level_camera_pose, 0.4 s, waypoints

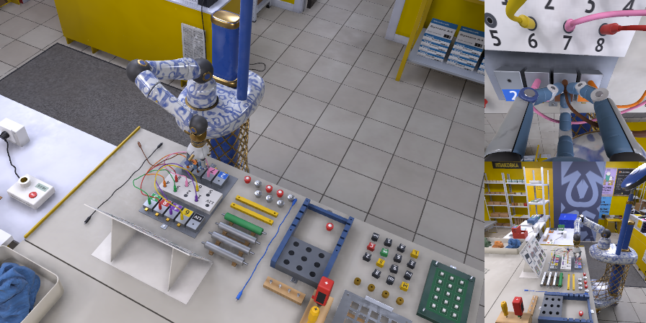R -130 1478 1367, -4 100 5, -58 -6 81, 7, tips 0 -11 146, 10 6 146, -10 6 146. Base. Camera 2382, 3 72 69, 100 -4 0
R468869592496600505442494581007t500500500i500500500m500500500 B500500500

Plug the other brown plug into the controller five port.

R471857587497600505443494582015t500497501i504502500m496502500
